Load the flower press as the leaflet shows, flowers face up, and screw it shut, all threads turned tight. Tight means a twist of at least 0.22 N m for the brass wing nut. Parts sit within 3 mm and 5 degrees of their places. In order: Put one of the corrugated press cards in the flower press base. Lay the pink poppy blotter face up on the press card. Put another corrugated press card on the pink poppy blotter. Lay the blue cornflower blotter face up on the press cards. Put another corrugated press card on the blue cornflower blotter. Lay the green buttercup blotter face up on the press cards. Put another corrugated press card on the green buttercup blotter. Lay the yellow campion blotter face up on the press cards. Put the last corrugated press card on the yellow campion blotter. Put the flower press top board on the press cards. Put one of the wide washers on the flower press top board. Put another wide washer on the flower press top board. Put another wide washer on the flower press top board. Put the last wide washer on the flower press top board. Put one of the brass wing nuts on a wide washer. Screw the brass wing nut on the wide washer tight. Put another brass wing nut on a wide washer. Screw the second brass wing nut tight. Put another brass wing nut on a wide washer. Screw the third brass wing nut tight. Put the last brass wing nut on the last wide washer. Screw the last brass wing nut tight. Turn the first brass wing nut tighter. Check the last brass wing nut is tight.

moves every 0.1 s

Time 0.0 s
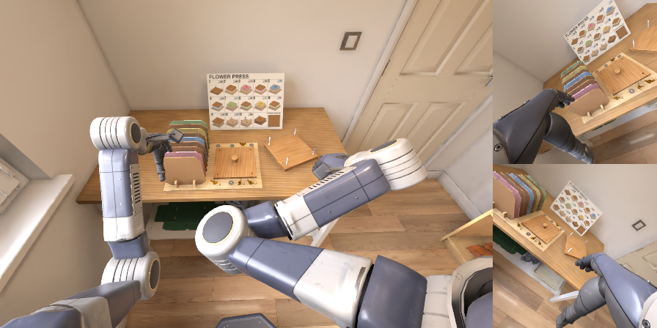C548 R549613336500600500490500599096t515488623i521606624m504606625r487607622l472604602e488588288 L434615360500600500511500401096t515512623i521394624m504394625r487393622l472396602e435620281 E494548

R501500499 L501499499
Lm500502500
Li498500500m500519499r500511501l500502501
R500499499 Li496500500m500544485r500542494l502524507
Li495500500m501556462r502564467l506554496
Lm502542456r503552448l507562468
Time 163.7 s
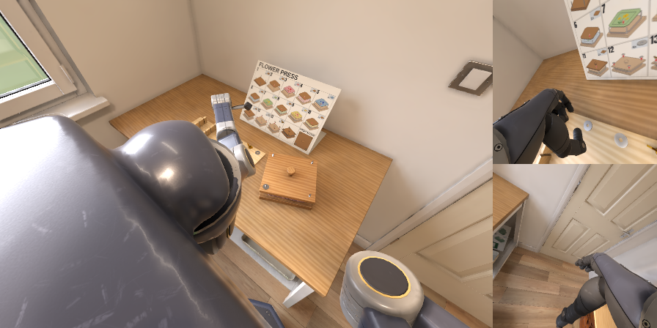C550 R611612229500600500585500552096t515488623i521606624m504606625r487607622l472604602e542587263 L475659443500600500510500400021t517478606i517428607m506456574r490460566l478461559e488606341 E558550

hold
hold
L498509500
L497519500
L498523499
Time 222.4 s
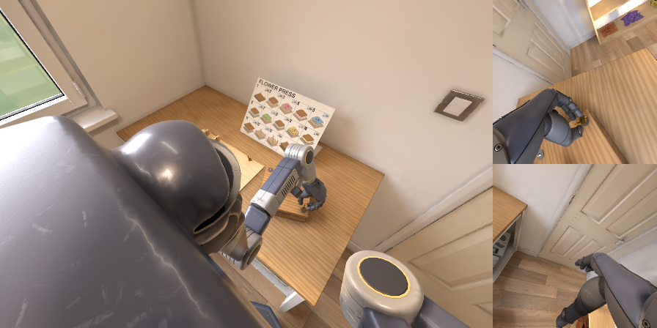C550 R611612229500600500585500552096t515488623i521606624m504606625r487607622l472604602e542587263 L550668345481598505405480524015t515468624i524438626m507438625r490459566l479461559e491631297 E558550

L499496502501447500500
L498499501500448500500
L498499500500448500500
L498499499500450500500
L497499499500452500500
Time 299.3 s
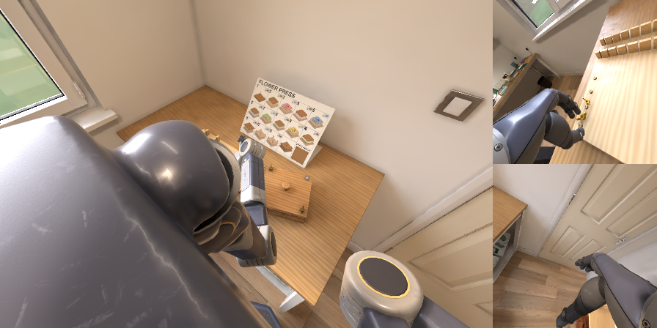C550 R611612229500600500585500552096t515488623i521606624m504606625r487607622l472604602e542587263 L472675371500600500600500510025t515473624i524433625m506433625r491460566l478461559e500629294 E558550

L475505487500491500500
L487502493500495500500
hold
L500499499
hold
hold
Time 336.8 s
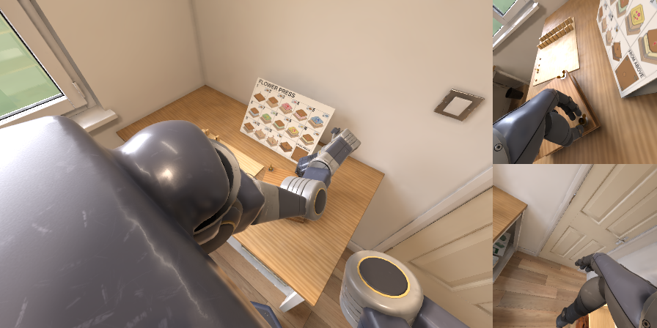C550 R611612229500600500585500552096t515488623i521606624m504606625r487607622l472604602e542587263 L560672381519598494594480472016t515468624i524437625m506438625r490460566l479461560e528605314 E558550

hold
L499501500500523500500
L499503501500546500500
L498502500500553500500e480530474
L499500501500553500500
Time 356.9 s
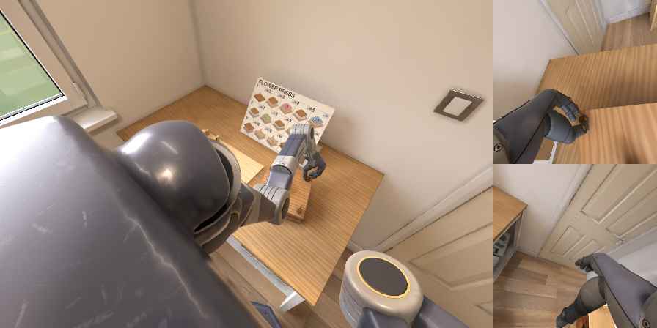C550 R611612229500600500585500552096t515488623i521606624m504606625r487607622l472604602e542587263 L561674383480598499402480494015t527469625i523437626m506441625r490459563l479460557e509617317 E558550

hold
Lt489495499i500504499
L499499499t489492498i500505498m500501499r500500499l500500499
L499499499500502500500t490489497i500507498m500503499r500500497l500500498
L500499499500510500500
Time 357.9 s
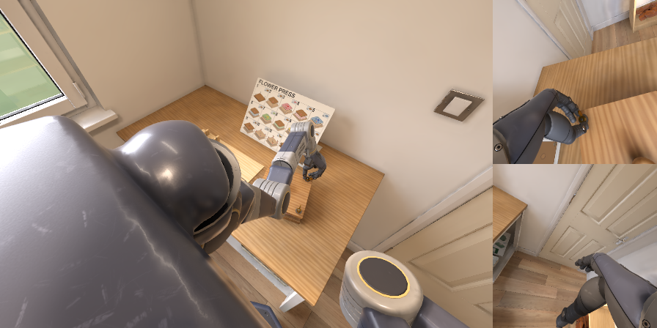C550 R611612229500600500585500552096t515488623i521606624m504606625r487607622l472604602e542587263 L562674383480598502402480509012t527467624i523437626m506443624r490459558l479459553e510615320 E558550

hold
Lt489491498r499499499l500499498
hold
L500499499500508500500t489492498
L500499498500516500500t489493498i500506498m500499500
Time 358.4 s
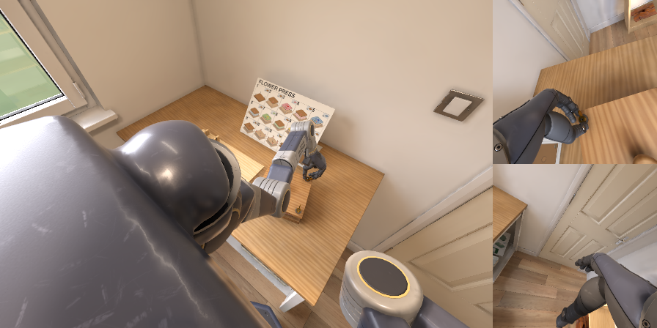C550 R611612229500600500585500552096t515488623i521606624m504606625r487607622l472604602e542587263 L562674383481598504403481516013t527468624i523437626m506443624r490458557l478458551e510615321 E558550

L500499498500514500500t489494499i500506499m500499501r500500501l501501501
L499499499m500498501l501501502
Lm500499501r500501502
Lt487495499i501505499
Lt487496499m500499500r500501502l500500502
Lr500500502l500501502
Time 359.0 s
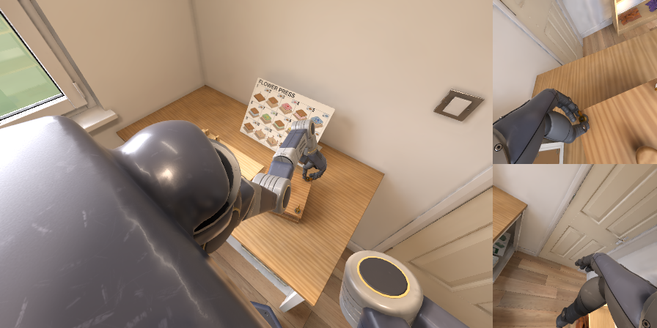C550 R611612229500600500585500552096t515488623i521606624m504606625r487607622l472604602e542587263 L562674383481598505405481524014t529468625i522436626m506442625r490459560l478459554e510613323 E558550

Lt487497499r500500503l500501502
Li501504499l501501502
Lr500501502l501500502
Lt487495499i501505499
Lt487493499m500501500
Lt487492498i501506498r500499498l500500499
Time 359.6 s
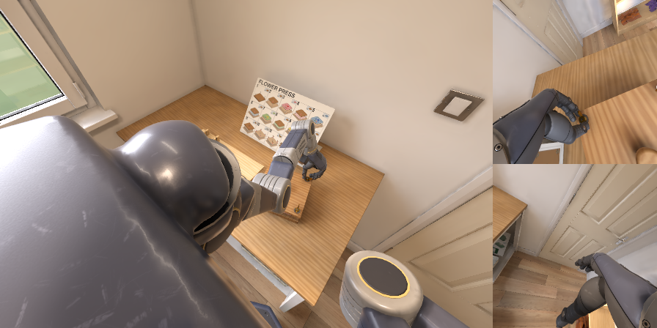C550 R611612229500600500585500552096t515488623i521606624m504606625r487607622l472604602e542587263 L562674383481598505405481524014t528468625i522437626m506441625r490460563l479460557e510613323 E558550

Ll500500498
Lt487494499i501505499
Lt487495499i501505499m500499500
hold
Lt487495499
Lt487496499r500500501l500500501
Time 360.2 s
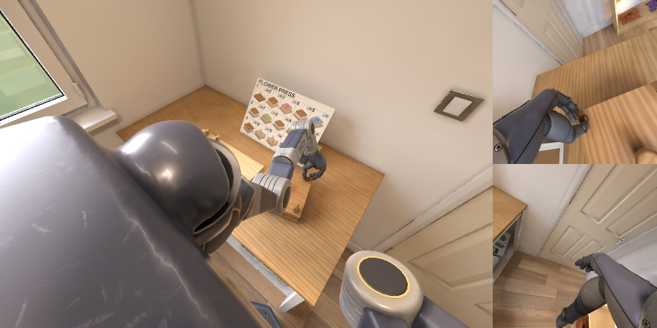C550 R611612229500600500585500552096t515488623i521606624m504606625r487607622l472604602e542587263 L562674383481598505405481524014t528468625i523437626m506441625r490459561l478460555e510613323 E558550

Li501504499
Lr500501502
Lt487495499i501505499l501500501
Lt487493499m500501500r500501500l501500500
Lr500499499
Lr500499498l500500499
L499500498499504500500t487495499
L500500498499512500500t487496499i501504499m500499500
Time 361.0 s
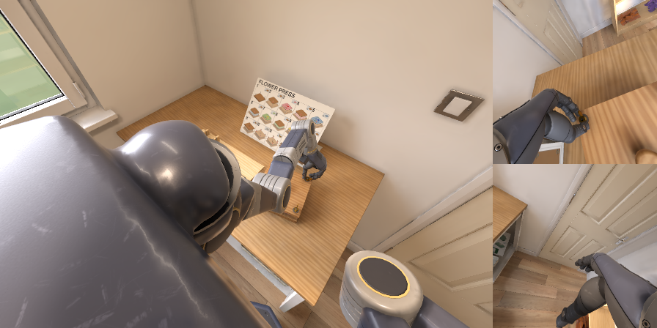C550 R611612229500600500585500552096t515488623i521606624m504606625r487607622l472604602e542587263 L562674383482598505405481525014t528468625i523437626m506442625r490459561l479460555e511613324 E558550

L500500498500517501500t487497499r500500501l500500501
Lr500501502
L498499498500504500500l501500502
Lt484496499r500501502
Lt484494499i501505499m500501500r499500500l501500500
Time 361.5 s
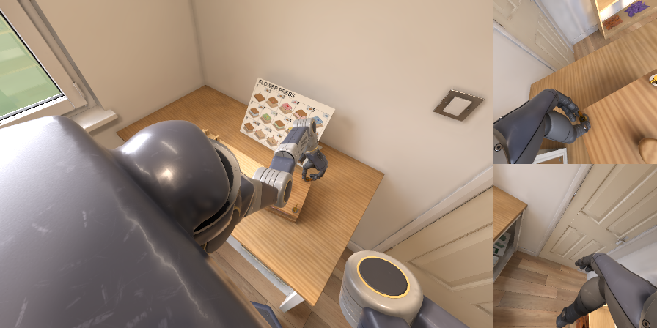C550 R611612229500600500585500552096t515488623i521606624m504606625r487607622l472604602e542587263 L562674382482598508410481538015t531468624i522437626m506441625r490460563l479460557e511610326 E558550

Lt484492499r500499498l500500498
Lt485490498i501507498m500502499r500500497
Lt485491498r500500497l500500498
Lt485493499i501506499r500499497l500499498
Lt484495499m500499500r500499498
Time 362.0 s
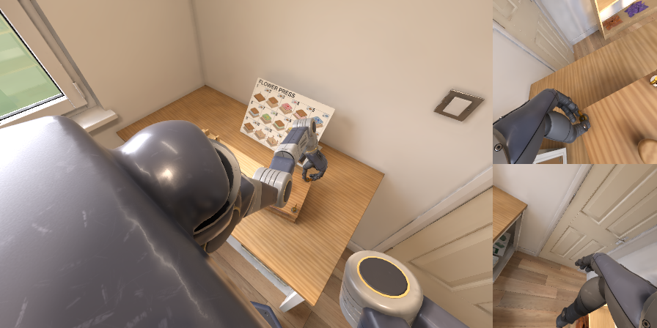C550 R611612229500600500585500552096t515488623i521606624m504606625r487607622l472604602e542587263 L562674382482598508410481538012t531467624i523437626m506443624r490459560l478460554e511610326 E558550

L499500500500491500500t485496500i500505499m500499501r500499500
L499500501500472500500t485498500i501504499m500497501r500500502l500500502e500513483
L498500501500459500500t486500500i501501499m500496501r500501504
L498499502500454500500t490501500m500496501l501502504
L498499502500453500500t491500499l501502503
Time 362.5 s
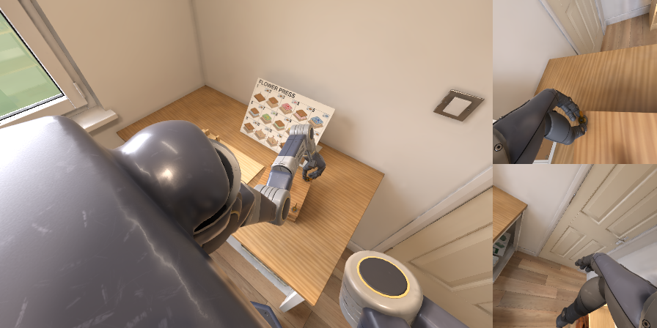C550 R611612229500600500585500552096t515488623i521606624m504606625r487607622l472604602e542587263 L561674383481598497403480485016t521469625i523438626m506439625r490459562l478460556e510618316 E558550

L498499502500453500500t491500499r500500502l501501503
L499496500500465500500t492499499r500500502l500500502
L499491499501484500500r500500502
L499487499t497498499r500500502
L500483499500500500500
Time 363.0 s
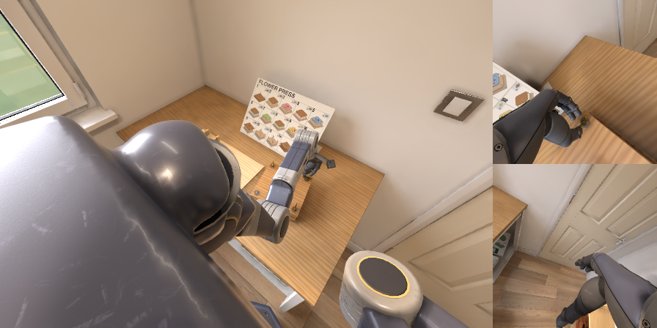C550 R611612229500600500585500552096t515488623i521606624m504606625r487607622l472604602e542587263 L561671383485598489423481440016t511469624i524438626m506438625r490460565l479461559e509622308 E558550

L500482499t503499500
L500484498t504500501
L499490498
L499495499
hold
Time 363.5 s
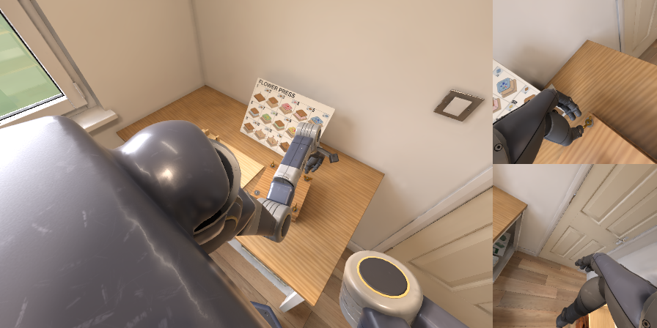C550 R611612229500600500585500552096t515488623i521606624m504606625r487607622l472604602e542587263 L561664383485598488422481440016t515468625i524438626m506438625r490460566l479461559e510621309 E558550

hold
hold
hold
B499500500
B491497500
B477492501
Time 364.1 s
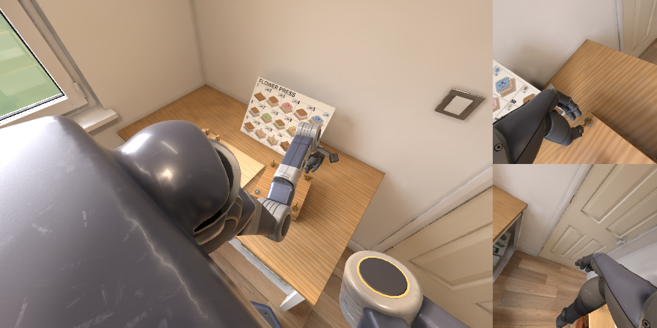C550 R611612229500600500585501552096t515488623i521606624m504606625r487607622l472604602e541587262 L560665382484598488422480440016t515468625i524438626m506438625r490460566l479461559e509621308 E558550

B464488501
B460487501
B465489501
B479493501
hold
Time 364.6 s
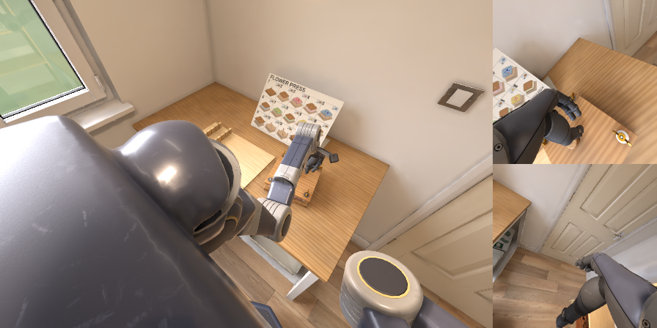C550 R613611231501600501585499552096t515488623i521606624m504606625r487607622l472604602e545588267 L562663384485598489422482440016t515468625i524438626m506438625r490460566l479461559e513622312 E558550

hold
hold
hold
hold
hold
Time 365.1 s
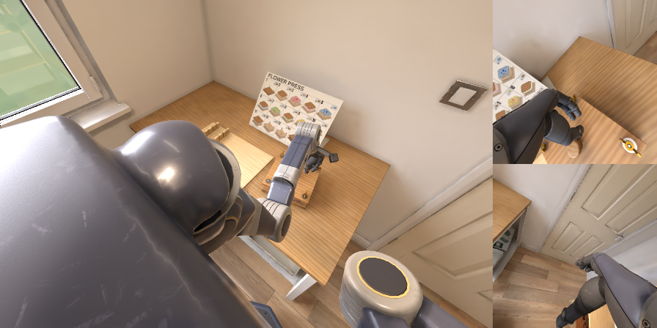C550 R611612229500600500585500552096t515488623i521606624m504606625r487607622l472604602e542587263 L560664383485598488422481440016t515468625i524438626m506438625r490460566l479461559e509621308 E558550

hold
hold
hold
hold
L489490499501497499500t500505500i500495500m500496500
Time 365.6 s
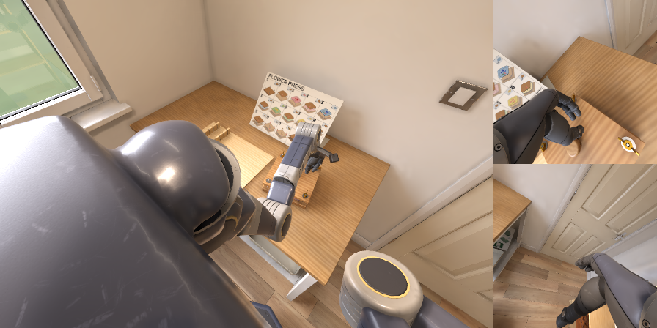C550 R611612229500600500585500552096t515488623i521606624m504606625r487607622l472604602e541587263 L560664383485598488423481440016t515468625i524438626m506437625r490460566l479461559e509621308 E558550

L476481499502493498500
L463479500503490498500i500496500m500496500
L453481502503489499500
L445487504502490499500
L442493504502490498500
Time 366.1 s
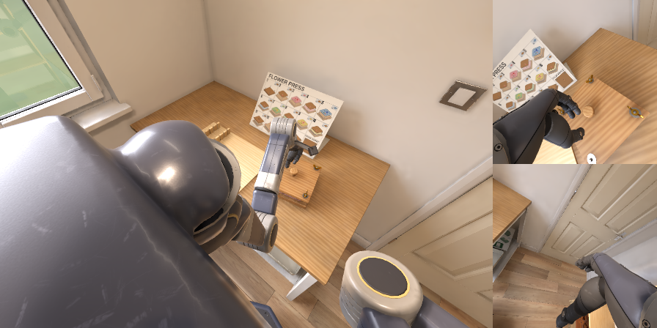C550 R611612229500600500585500552096t515488623i521606624m504606625r487607622l472604602e542587263 L536655385490599491435487425025t515473625i524433626m506433626r490460566l479461559e502626304 E558550

L440498504502490498500
L440502503502491499500
L440505503502492499500
L441508503502492499500
L442511503502491499500
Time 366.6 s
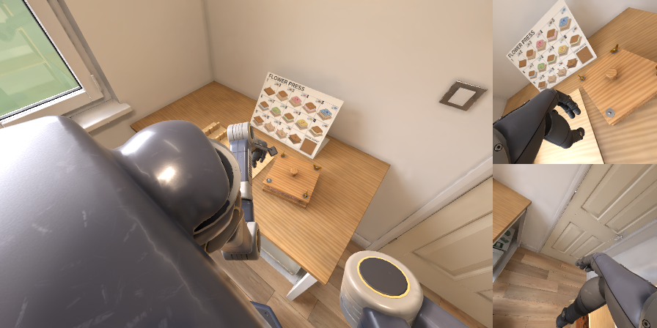C550 R611612229500600500585500552096t515488623i521606624m504606625r487607622l472604602e542587263 L504658388495600494448492415025t515473625i524433626m506433626r490460566l479461559e492630298 E558550

L443515503503491499500
L444519503503491498500
L446522503503490498500
L452526502503490499500
L460527501502490499500
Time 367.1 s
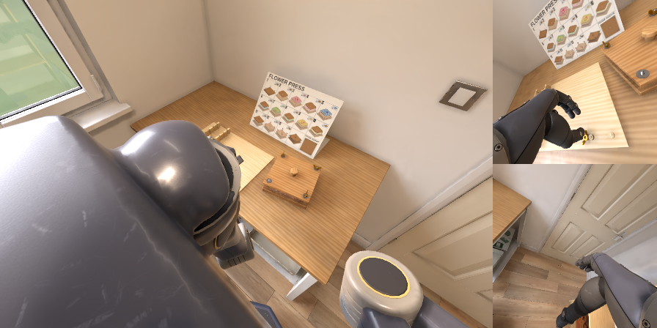C550 R612612229500600500585500552096t515488623i521606624m504606625r487607622l472604602e542587263 L475671390499600498465498406025t515473625i524433626m506433626r490460566l479461559e487632296 E558550

L471524500502492499500
L482518500502494499500
L492509500
L498502499
hold
hold
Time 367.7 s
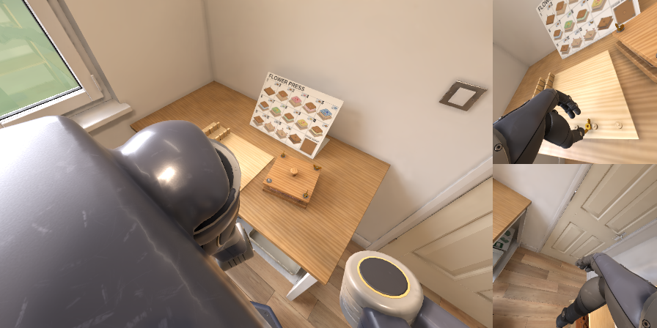C550 R612612229500600500585500552096t515488623i521606624m504606625r487607622l472604602e542587263 L468677391500600500472500404025t515473625i524433626m506433626r490460566l479461559e486632296 E558550

L499508499501497501500
L497516498501494501500
L497517498500495500500
L498514498500497500500
L499512499501498500500
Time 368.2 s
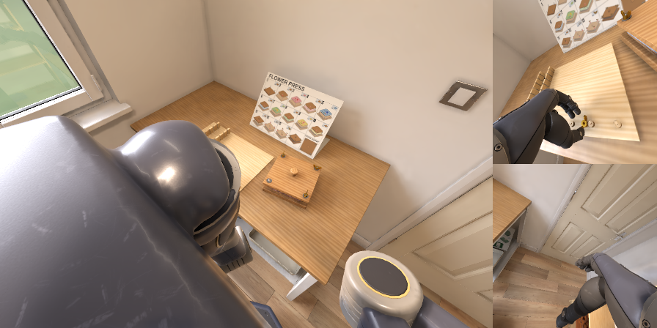C550 R612612229500600500585500552096t515488623i521606624m504606625r487607622l472604602e542587263 L467685390500600500478500402025t515473625i524433626m506433626r490460566l479461559e486632293 E558550

L499511499
L500511499
L500510499
L500506498
hold
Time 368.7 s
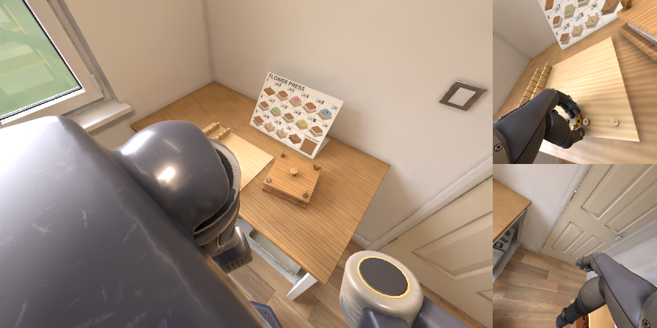C550 R612612229500600500585500552096t515488623i521606624m504606625r487607622l472604602e542587263 L467690391500600501479501402025t515473624i524433626m506433626r490460566l479461559e485632293 E558550

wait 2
L500500499
Lt500495500i500505500m500505500
Lt500494500
L499499499i500506500m500506500
Lt500494500i500506500m500506500
Lt500495500i500506500m500506500
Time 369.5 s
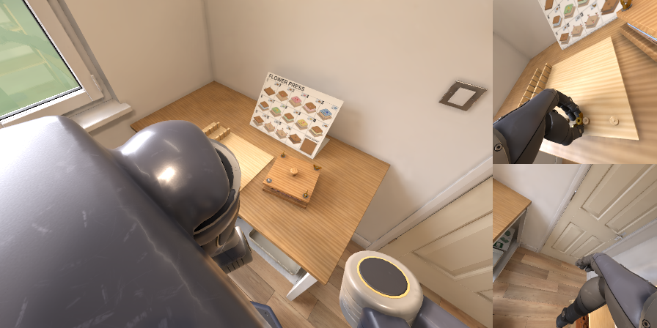C550 R612612229500600500585500552096t515488623i521606624m504606625r487607622l472604602e542587263 L467690391500600500479500402013t515468625i524439626m506439626r490460566l479461559e485632293 E558550

Lt500495500i500506500m500506500
L500500499t500499499i500501499m500506499
Lm500506499
Lt501494498i499505498m500501499
Lt501489498i499507499m500501499r500500498l500500498
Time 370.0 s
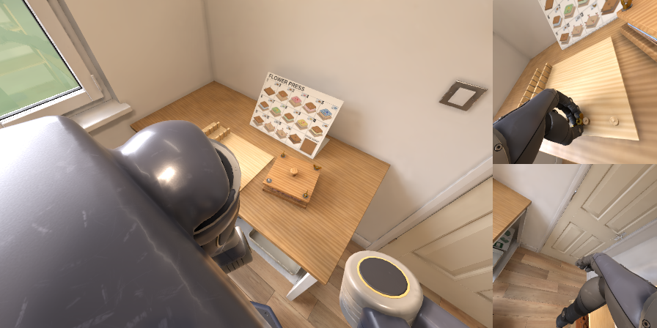C550 R612612229500600500585500552096t515488623i521606624m504606625r487607622l472604602e542587263 L467690391500600501479501402008t514467624i524442625m506447625r490460566l479461559e485632293 E558550

Lt501490498m500500499r500500497l501500497
hold
Lm499503499r500500497l501499497
Lt502491498r500500497
Li498506498l500500498
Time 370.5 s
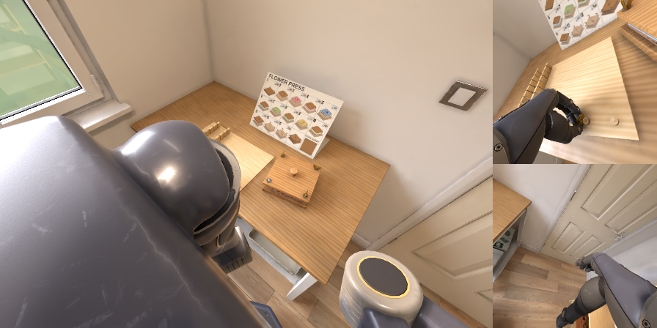C550 R612612229500600500585500552096t515488623i521606624m504606625r487607622l472604602e542587263 L467690391500600501479501402006t514465625i525443626m506447625r490460562l479460555e485632293 E558550

L500499499t503490497i498507497r500500497l500500498
L500493499l500500498
L500485499r500499497l500499498
L499475499l500499498
L501468498500498500500
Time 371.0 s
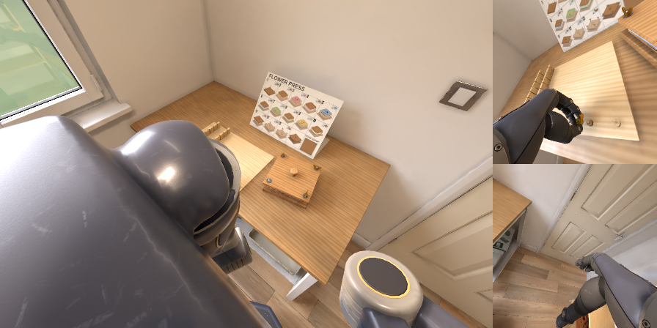C550 R612612229500600500585500552096t515488623i521606624m504606625r487607622l472604602e542587263 L467684390500600501479501402005t514465624i524442626m506447625r491459558l479460552e485632293 E558550

L507462497500489500500r499499498l500499499
L514459496500480500500
L522461494499474500500
L529466493499470500500
L536471493500469500500
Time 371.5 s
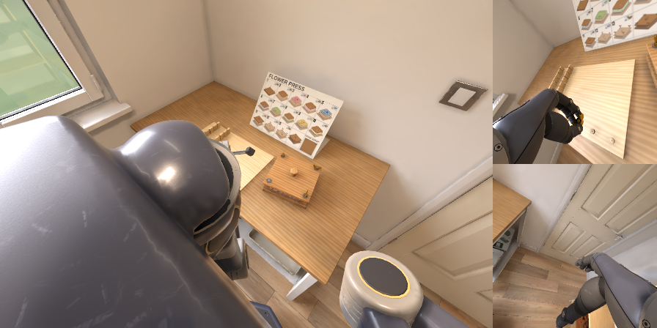C550 R612612229500600500585500552096t515488623i521606624m504606625r487607622l472604602e542587263 L477664388499600500517500401005t514465624i524442626m506447625r490458556l478459551e485633288 E558550

L540476492500468499500
L542481491500468499500e524496512
L543486491500468500500
L544492490500469500500
L543497491500469500500
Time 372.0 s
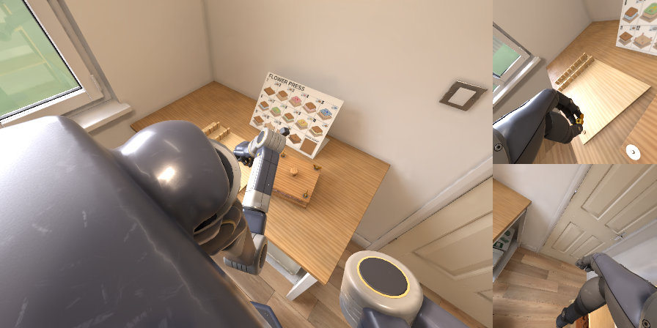C550 R611612229500600500585500552096t515488623i521606624m504606625r487607622l472604602e542587263 L500654384500600501570501428005t514465624i524442626m506447625r490458556l478459551e497630293 E558550

L540503491499469500500
L536508492499469500500
L529513493500471500500
L522517494500474499500
L514516496500480499500
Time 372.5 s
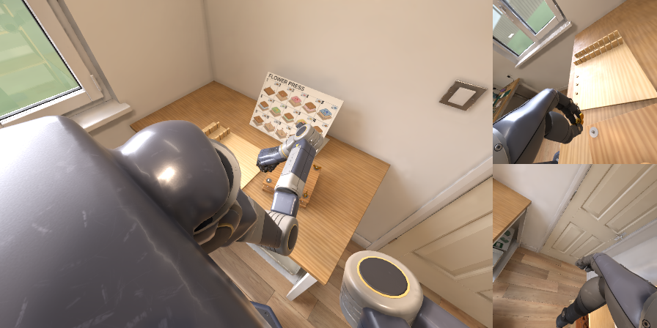C550 R611612229500600500585500552096t515488623i521606624m504606625r487607622l472604602e542587263 L518660380500600500597500477005t514465624i524442626m506447625r490458556l478459551e514621302 E558550

L508511498500487500500
L503506498500493500500
hold
L499499499500500499500
hold
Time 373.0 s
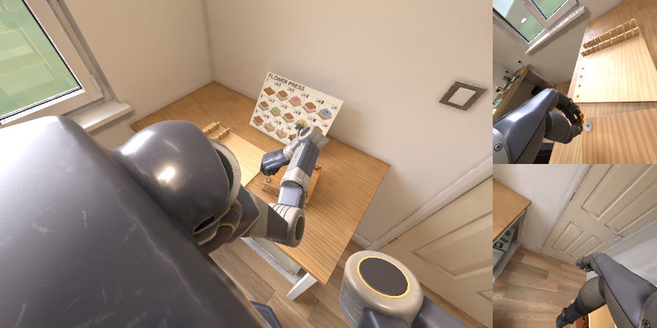C550 R611612229500600500585500552096t515488623i521606624m504606625r487607622l472604602e542587263 L520664379500600500599500489005t514465624i524442626m506447625r490458556l478459551e517619304 E558550

L499501499
L498509498
L497517497
L498518497
L499513498
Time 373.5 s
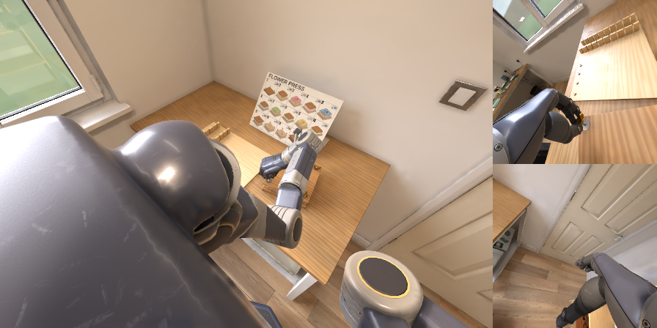C550 R611612229500600500585500552096t515488623i521606624m504606625r487607622l472604602e542587263 L520670379500600500599500489005t514465624i524442626m506447625r490458556l478459551e515620304 E558550

L499507499
hold
Li498509497r500499499
hold
hold
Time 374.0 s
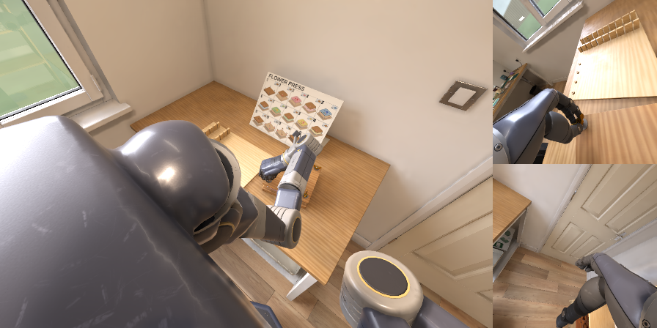C550 R611612229500600500585500552096t515488623i521606624m504606625r487607622l472604602e542587263 L519672379500600500599500489005t514465624i524442626m506447625r490458556l478459551e515620304 E558550

L500500498
L501502498
L501503499
L500502499
L499501499
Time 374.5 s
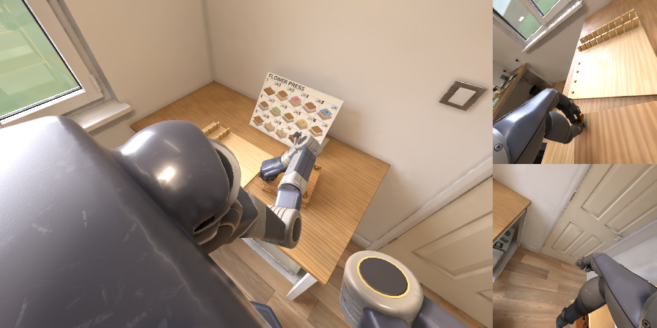C550 R611612229500600500585500552096t515488623i521606624m504606625r487607622l472604602e542587263 L520673379500600500599500489005t514465624i524443626m506447625r490457556l478459551e515620304 E558550

hold
hold
hold
L500500499
L500502499
hold
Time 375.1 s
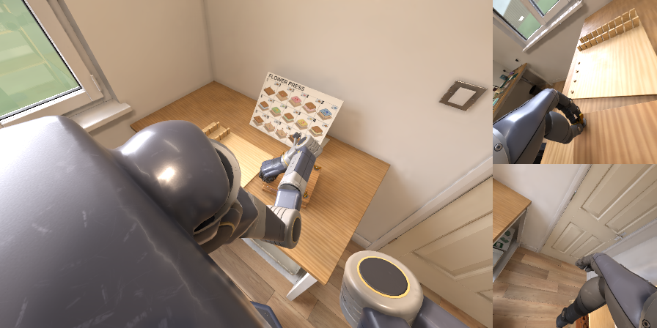C550 R611612229500600500585500552096t515488623i521606624m504606625r487607622l472604602e542587263 L520674379500600500599500489005t514465624i524443626m506447625r490457556l478459551e515620304 E558550

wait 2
Lt501495499i499504499m500501499
Lt501500500i500500501m500501500
Lt500502500i500498500m500498500
Lt500503500i500497499m500497500
Lt500504500i500496499m500496500
L499500499i500495500m500493501r500501502l500501502
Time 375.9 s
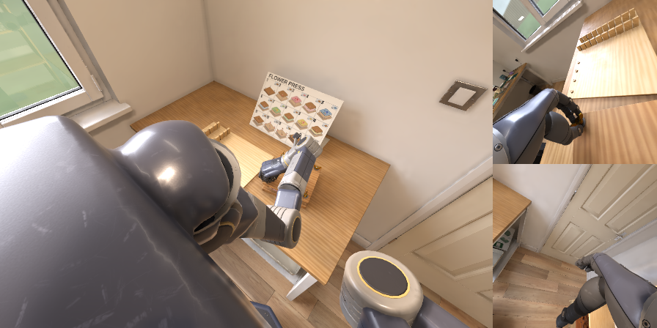C550 R611612229500600500585500552096t515488623i521606624m504606625r487607622l472604602e542587263 L520674379500600500599500489011t514468625i524439626m506444625r490457556l478459551e515620304 E558550

Lt501501500i499497500m500493501r500502506l500501504
Li499500500r500501505l500501503
Lm501498500r500501503l501501505
Lr500500502
Lr500500502l501501504
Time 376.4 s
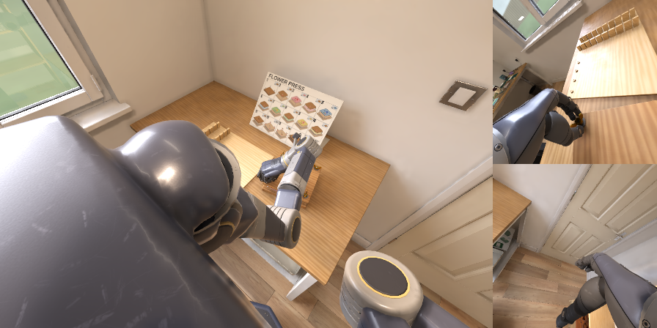C550 R611612229500600500585500552096t515488623i521606624m504606625r487607622l472604602e542587263 L520674379500600500599500489017t515469625i524438626m506437625r490459561l479460557e515620304 E558550

Lr500500502l500500502
Lr500500502
Lr500500502l500500501
Lr500500502
L498497499500500494500
L497495498499500483500r500500501
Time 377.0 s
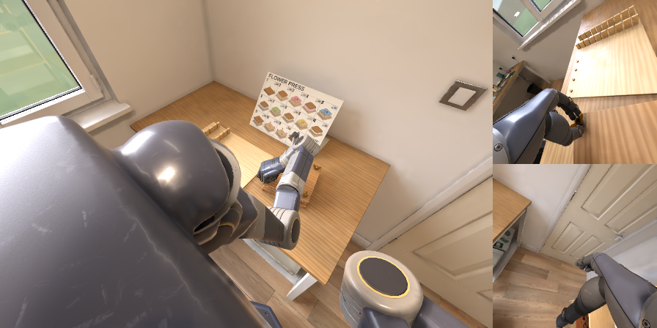C550 R611612229500600500585500552096t515488623i521606624m504606625r487607622l472604602e542587263 L520674379507600499599493489017t515469625i523438626m507438625r490459565l478461559e514621303 E558550

L496495499497512482500
L496496501498534491500
L498498501499548498500
L499499501500553500500
L500500501500553500500
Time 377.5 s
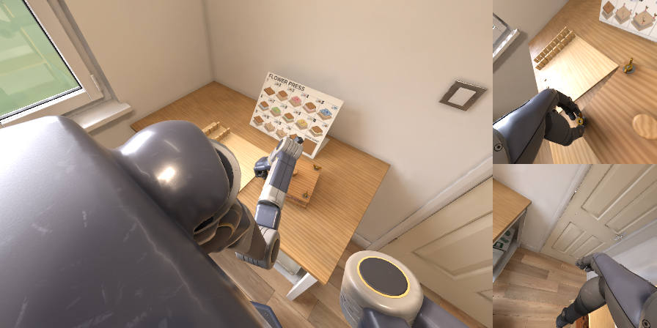C550 R611612229500600500585500552096t515488623i521606624m504606625r487607622l472604602e542587263 L519672379513598485564480426017t515469625i523437626m507438625r490459566l478461560e502628295 E558550

L501500501500553500500
L501500501500553500500i500501499
L501500501500551500500t499499499
L501500501500550500500
L502499500500549500500
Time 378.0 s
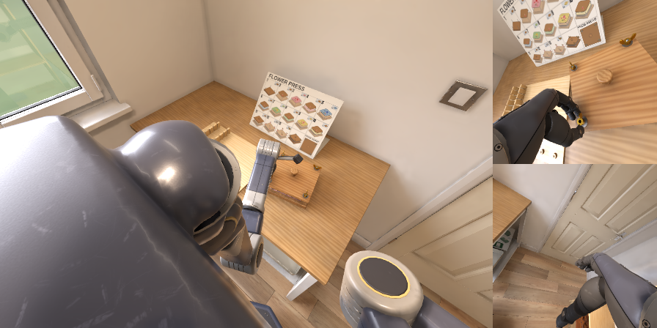C550 R611612229500600500585500552096t515488623i521606624m504606625r487607622l472604602e542587263 L519673380495598480475479405018t516470624i523437625m507438625r490459566l478461560e493631293 E558550

L502499499500548499500i501501500
L502499499500549499500m500501500
L502499499501551500500t500495499i500502499m500503499r500500499l500500499
L502499499501552500500t500493498i499503499m500504498r500500497l501500497
L502499498500553500500t500492498
